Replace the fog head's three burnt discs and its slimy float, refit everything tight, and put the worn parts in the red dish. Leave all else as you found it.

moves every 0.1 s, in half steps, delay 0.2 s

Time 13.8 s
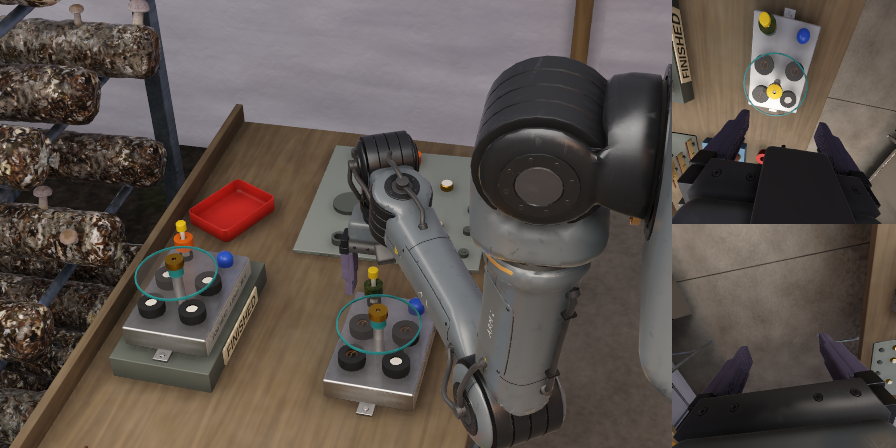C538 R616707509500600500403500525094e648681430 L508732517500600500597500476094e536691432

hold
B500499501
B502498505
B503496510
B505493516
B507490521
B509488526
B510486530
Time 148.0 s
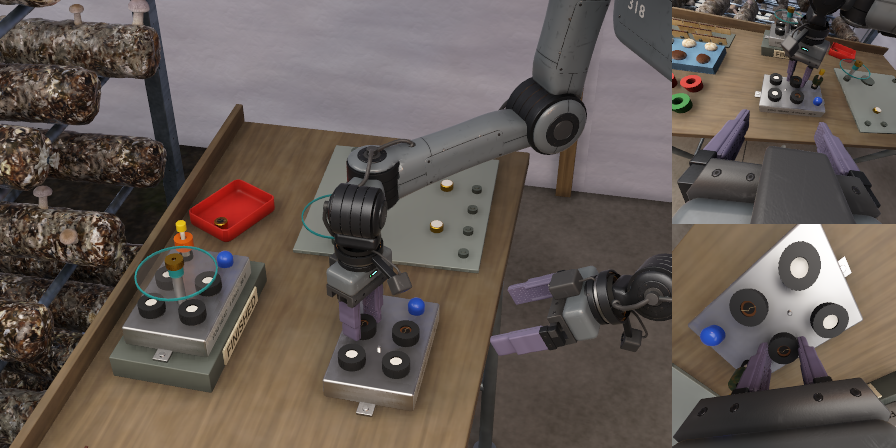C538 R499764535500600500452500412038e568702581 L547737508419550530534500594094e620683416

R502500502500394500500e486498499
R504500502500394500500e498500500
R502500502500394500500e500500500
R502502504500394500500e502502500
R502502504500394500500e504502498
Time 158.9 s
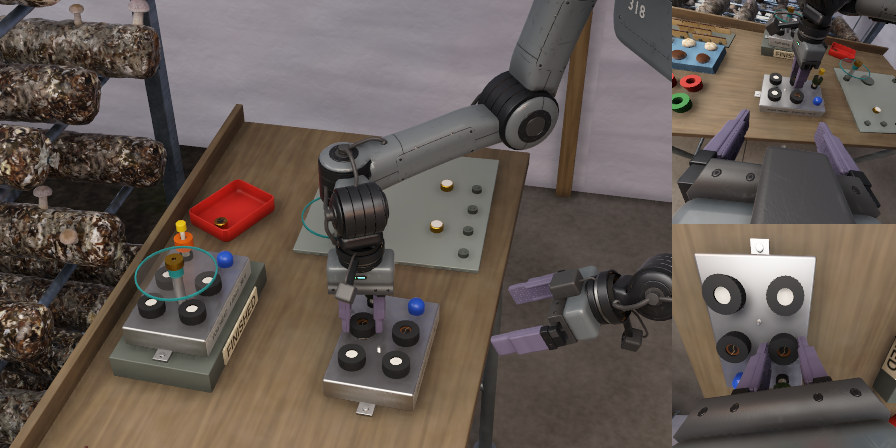C538 R499764535500600500400500497038e558700582 L547737508419550530534500594094e620683416

hold
hold
R500500500500508500500
R500500500500546500500e525508491
R500500500500586500500
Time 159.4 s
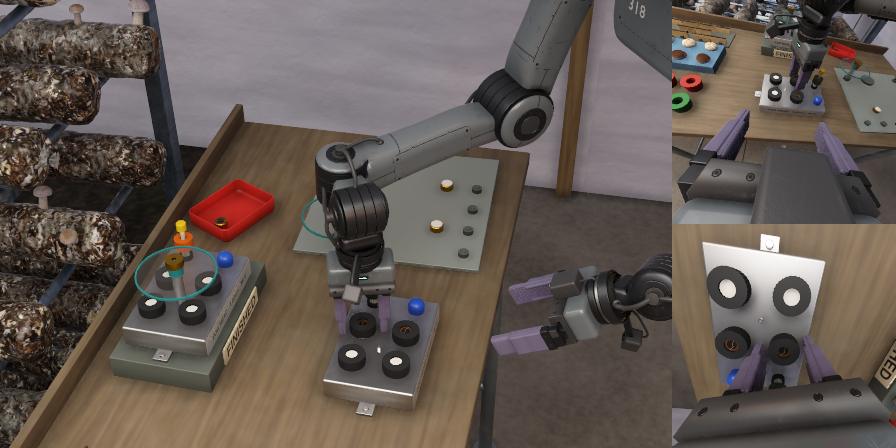C538 R499764535500600500400500497051e558700583 L547737508419550530534500594094e620683416

R502500500500604500500
R500500500500606500500
R500500500500606502500
R500500500500604502500
R500500502500604502500
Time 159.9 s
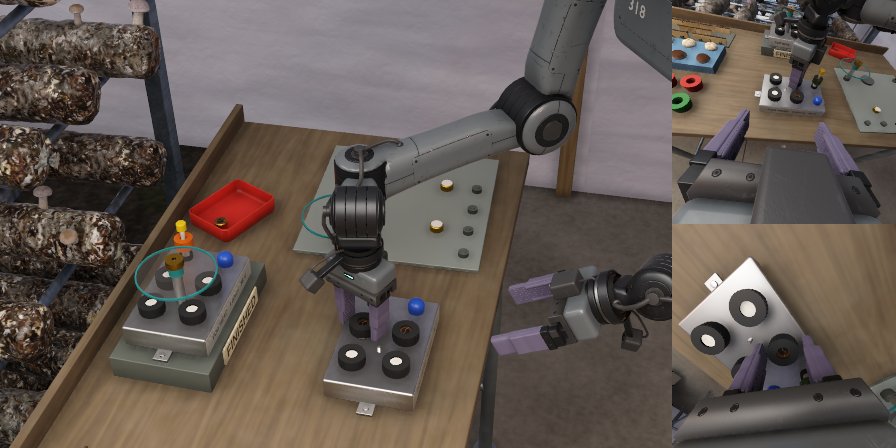C538 R499764535500600500438500578051e567702581 L547737508419550530534500594094e620683416

R500500500500606500500
R500500500500606500500
R500500500500606502500
R500500500500606502500
R500500500500604500500
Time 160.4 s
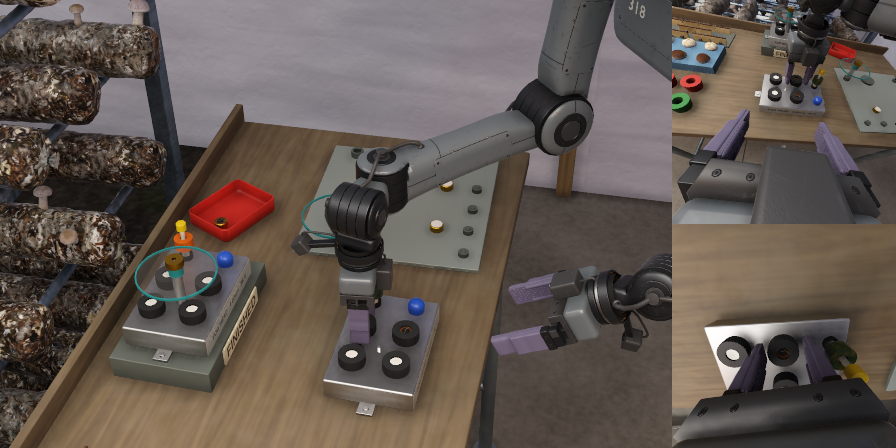C538 R499764535500600500534500594051e573703582 L547737508419550530534500594094e620683416

R500500500500604500500
R500500500500606500500
R500500500500606500500
R500500500500606500500
R500500500500606500500
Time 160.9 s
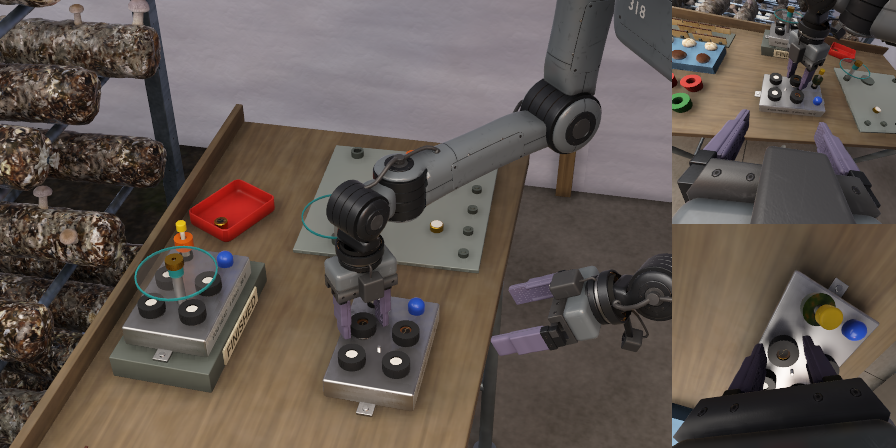C538 R499764535500600500598500522051e576703583 L547737508419550530534500594094e620683416

R500500500500604500500
R500500500500604500500
R500500500502606500500
R498500500502606500500
R498500500500606500500e485496485
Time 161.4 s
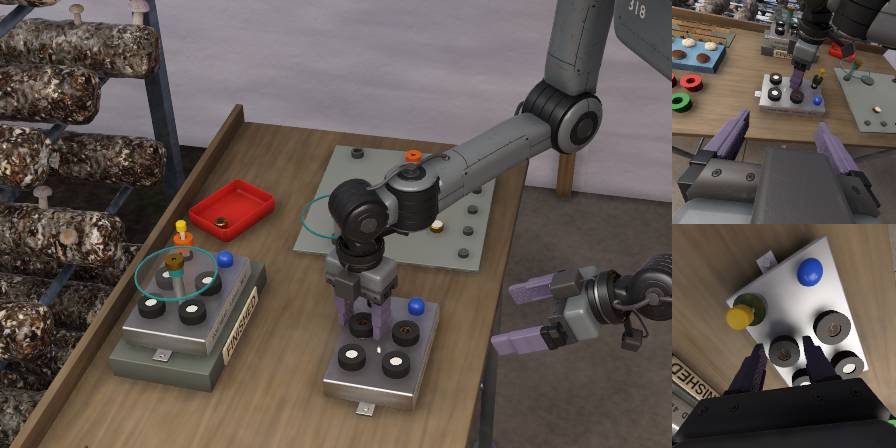C538 R499764535500600500570500429051e575703582 L547737508419550530534500594094e620683416

R500500498500606500500
R502500498500606500500
R500500502500604500500
R500500502500604500500
R498500500500606500500
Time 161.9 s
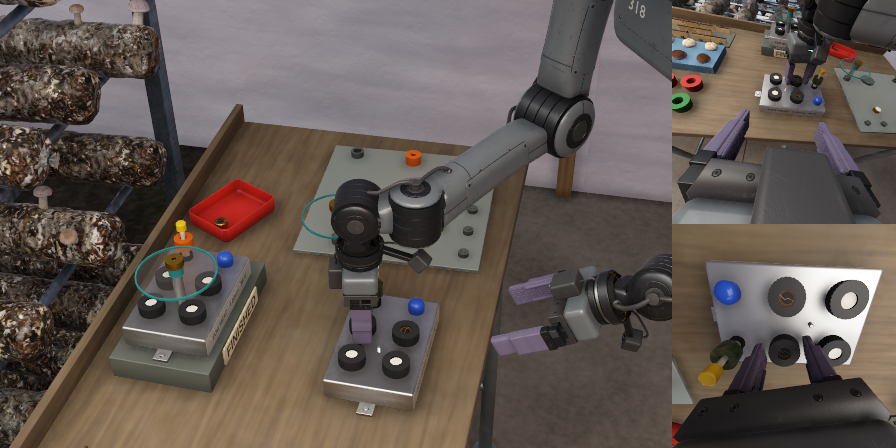C538 R499764535500600499477500403051e572702578 L547737508419550530534500594094e620683416

R500500498500606500500
R500500500502606500500e487496485
R500500500502606500500e492500498
R500500502500604500500e498502504
R500500500500598500500e502502504
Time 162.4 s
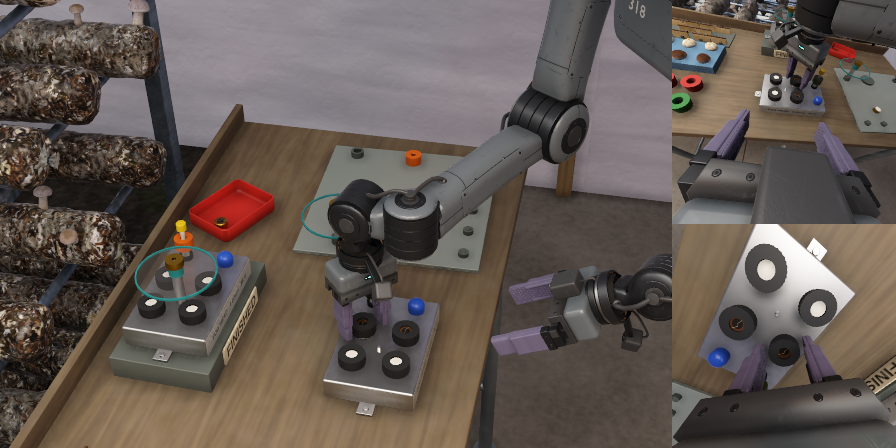C538 R499764535500600500405500469051e569701573 L547737508419550530534500594094e620683416

R500500500500562500500
hold
hold
R500500500500500500460
R500500500500500500460
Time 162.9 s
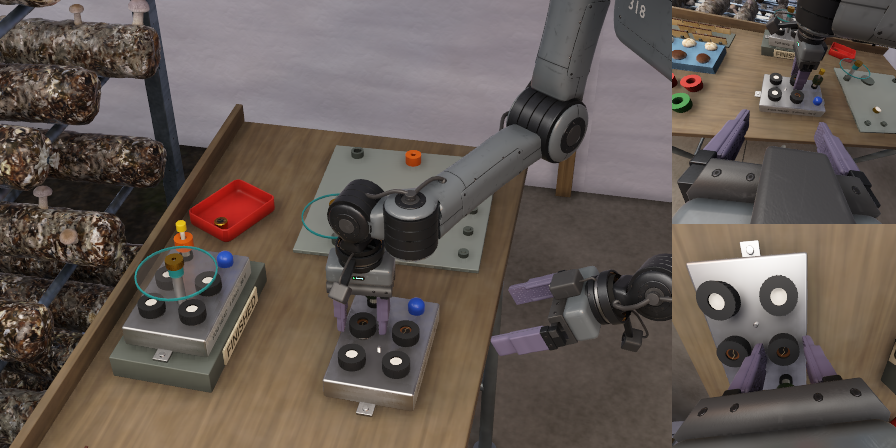C538 R499764535500600500401500515051e569701574 L547737508419550530534500594094e620683416

R500500500500500500460
hold
hold
R500500500500500500460
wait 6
R500500500500456500500
R500500500500412500500
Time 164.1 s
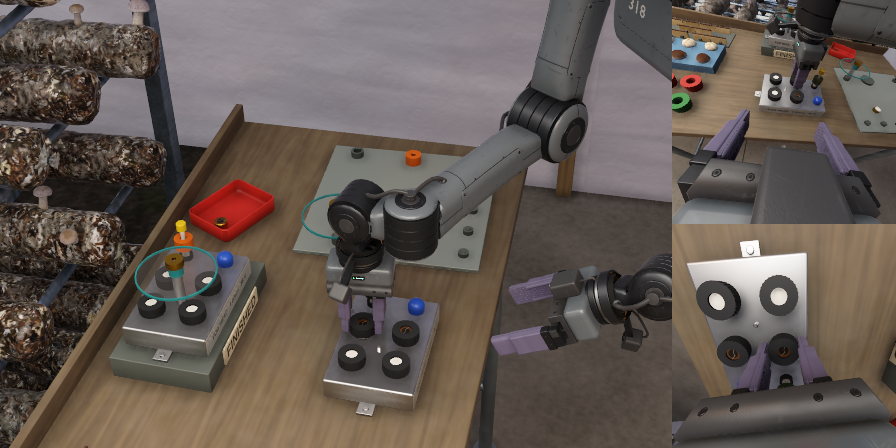C538 R499764535500600500401500515038e569701574 L547737508419550530534500594094e620683416

R500500500500396500500
R500500500500396500500
R502500500500396500500
R502500500500396500500
R502500500500394500500
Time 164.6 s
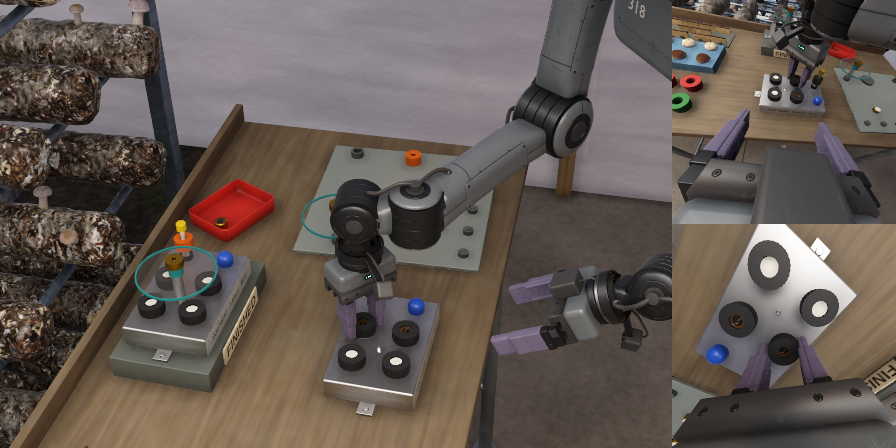C538 R499764535500600500427500432038e573703579 L547737508419550530534500594094e620683416

R502500500500394500500
R504500502500396500500
R504500502500396500500
R504500502500396500500
R504500502500394500500
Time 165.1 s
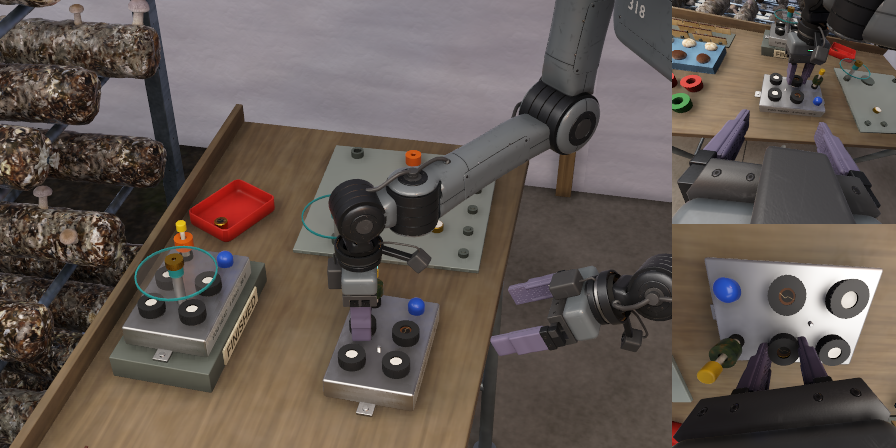C538 R499764535500600500517500401038e575703582 L547737508419550530534500594094e620683416

R504500504502394500500
R502500504502396500500
R502500504502396500500
R502500506502396500500
R502500506502396500500
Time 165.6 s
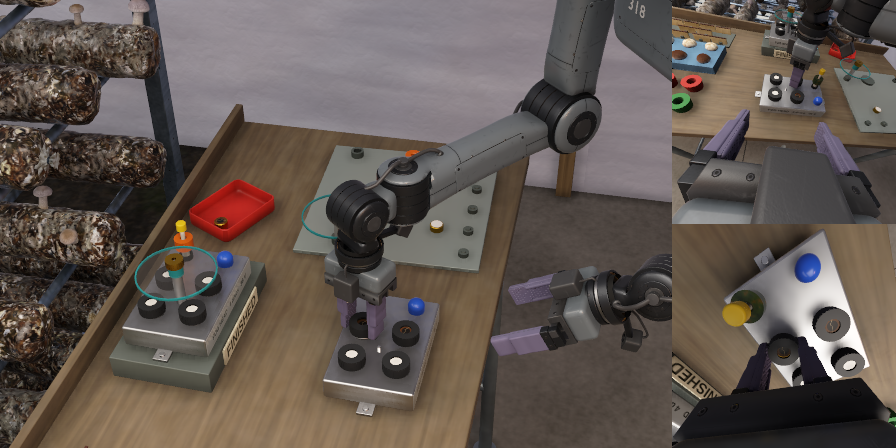C538 R499764534500600499592500460038e576703582 L547737508419550530534500594094e620683416

R500502506502394500500
R500502506502396500500
R500502506502396500500
R500502506502396500500
R498502506500396502500
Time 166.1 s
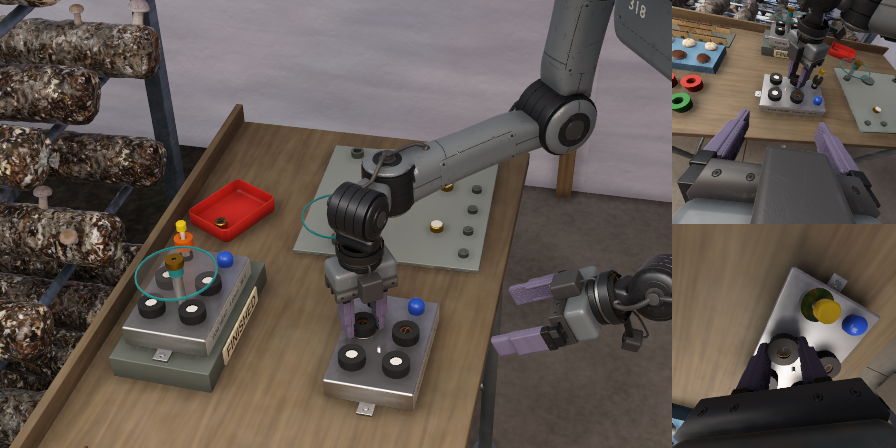C538 R499764534500600500584500554038e573703581 L547737508419550530534500594094e620683416

R498502504500396502500
R498502504500396502500
R498502504500396502500
R498502504500396502500e472494506
R498502502500394500500e482498505
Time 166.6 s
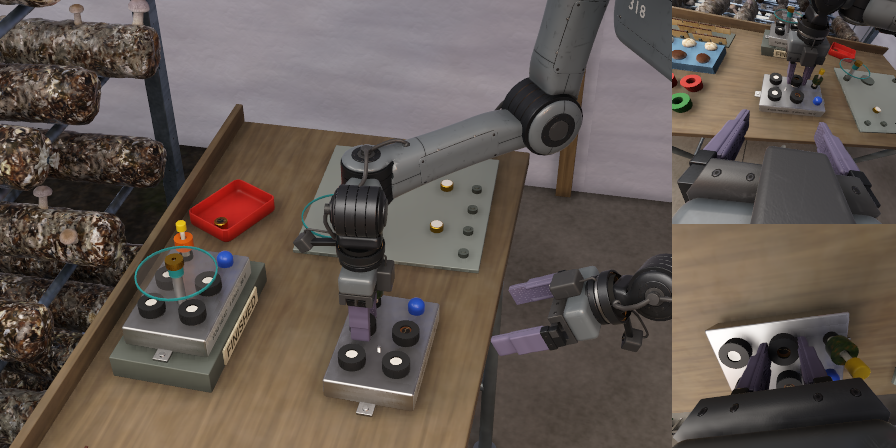C538 R499764535500600500501500600038e567702580 L547737508419550530534500594094e620683416

R498502502500394500500e494500504
R498502502500396500500e496500506
R498502500500396500500e490498505
R498502500500396500500e484498507
R498502500500402500500
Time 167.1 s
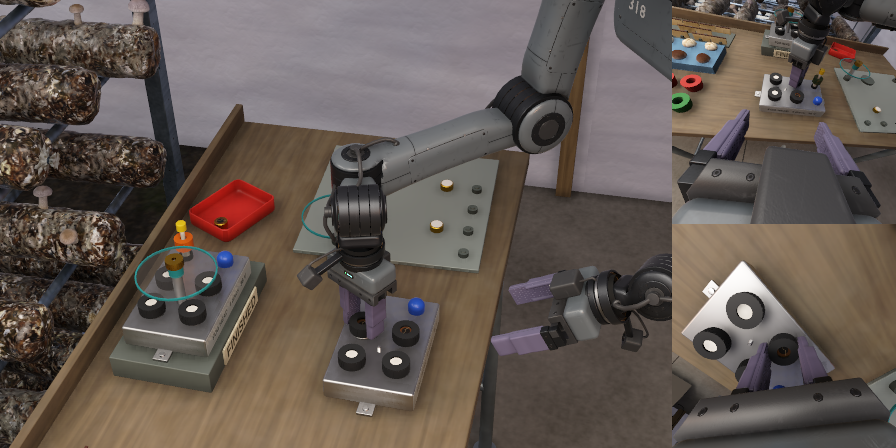C538 R499764535500600500417500556038e564701581 L547737508419550530534500594094e620683416

R500502500500438500500
hold
hold
R500488500500486500500e515502479
R500476500498474502500e524504463
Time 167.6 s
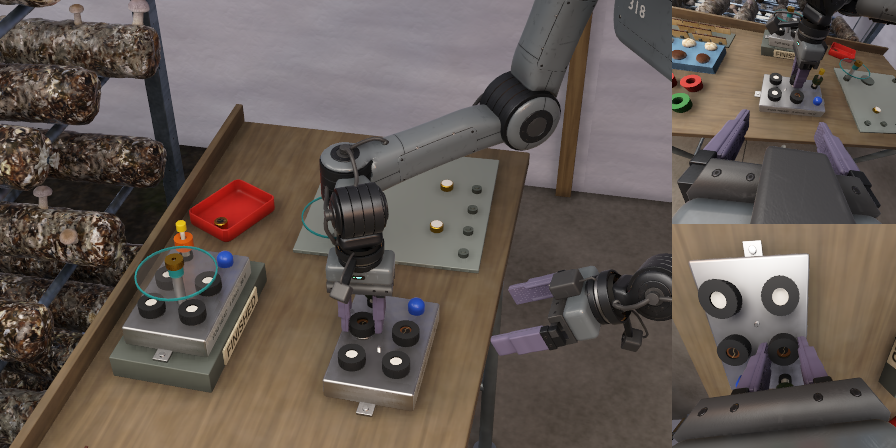C538 R499764535500600500401500513038e560700581 L547737508419550530534500594094e620683416

R498474498495482510500e518506501
R492476498491496519500e508506562
R492478500487500523500e498502604
R496484496485500521500e490494613
R500494496489500513500e490492575
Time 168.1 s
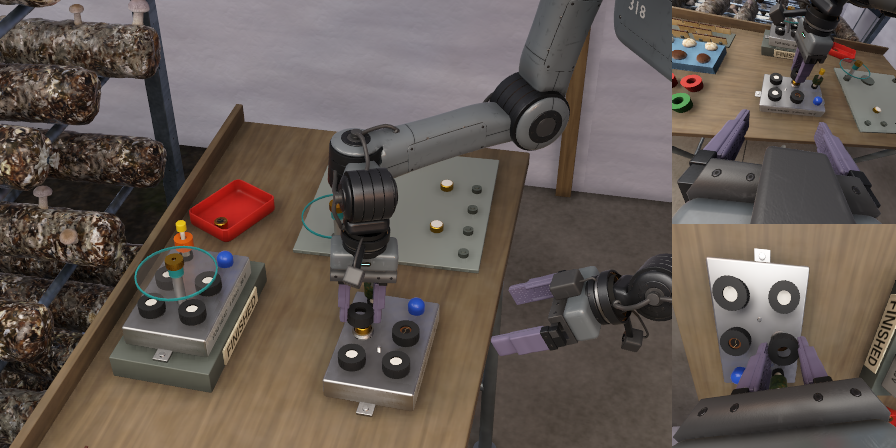C538 R498758535488599494401488501038e563701589 L547737508419550530534500594094e620683416

hold
hold
hold
hold
R500500500e477490515
